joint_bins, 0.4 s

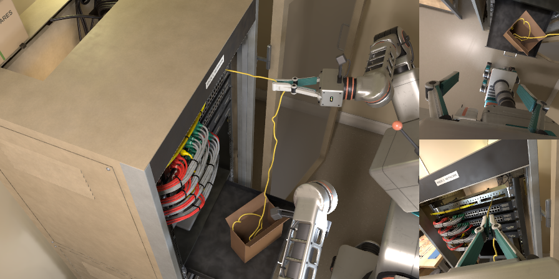R joints 144 37 -78 119 88 -97 -68, 560 -104 729, 97 21 -8, 21 -97 -9, 2. L joints 134 45 -75 119 -102 141 -150, 359 218 467, 0 0 -100, 0 -100 0, 144. Torso joints 209. Camera 319 782 1645, 29 -54 -79, -91 -41 -6

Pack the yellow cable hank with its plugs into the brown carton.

147 135 135 143 158 118 137 0 128 128 127 128 128 128 127 255 128
